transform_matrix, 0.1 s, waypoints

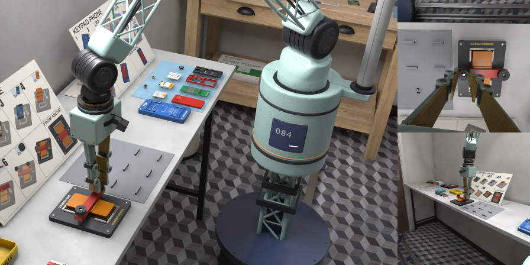R 732 -426 74, 0 0 -100, 99 -11 0, 27. Camera 1781 153 1051, -79 -23 -56, -32 94 7
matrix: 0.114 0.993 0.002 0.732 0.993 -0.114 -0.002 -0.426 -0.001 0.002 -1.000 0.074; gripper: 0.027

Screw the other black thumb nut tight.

matrix: 0.570 0.822 0.002 0.732 0.822 -0.570 0.001 -0.425 0.002 0.001 -1.000 0.074; gripper: 0.021
